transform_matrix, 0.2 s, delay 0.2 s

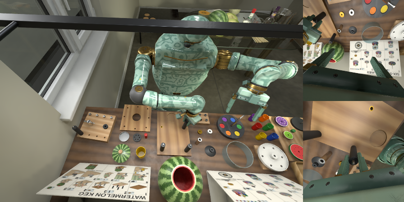R 433 35 110, 0 0 -100, -80 -61 0, 25. L 473 248 309, 48 -16 -86, 34 94 1, 110. Base. Camera 810 -176 877, -56 -2 -83, -5 100 1
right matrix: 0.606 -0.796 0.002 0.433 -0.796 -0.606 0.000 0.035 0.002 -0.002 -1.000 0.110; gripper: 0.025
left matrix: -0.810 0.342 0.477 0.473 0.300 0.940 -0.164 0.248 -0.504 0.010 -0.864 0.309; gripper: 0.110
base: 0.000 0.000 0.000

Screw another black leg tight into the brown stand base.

right matrix: 0.298 -0.955 0.002 0.433 -0.955 -0.298 -0.001 0.035 0.002 -0.001 -1.000 0.110; gripper: 0.014
left matrix: -0.810 0.342 0.477 0.473 0.300 0.940 -0.164 0.249 -0.504 0.010 -0.864 0.309
